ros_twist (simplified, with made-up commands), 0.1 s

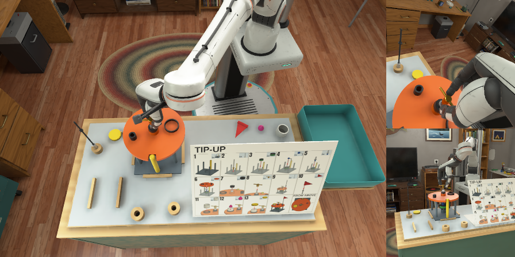R 487 -543 227, 5 -13 -99, -93 -38 0, 10, tips 21 44 177, 22 90 178, 9 62 98, -15 59 87, -31 57 79. Camera 920 -484 892, -48 9 -87, 20 98 -1

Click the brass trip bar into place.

twist: {linear: {x: -0.003, y: -0.002, z: 0.022}, angular: {x: 0.06, y: 0.03, z: 0.00}}
gripper: {position: 0.011}
thumb: {thumb_x: 0.000, thumb_y: 0.000, thumb_z: 0.000}
index: {index_x: 0.000, index_y: 0.000, index_z: 0.000}
middle: {middle_x: 0.000, middle_y: 0.000, middle_z: 0.000}
ring: {ring_x: 0.001, ring_y: -0.001, ring_z: 0.021}
little: {little_x: 0.000, little_y: 0.000, little_z: 0.000}
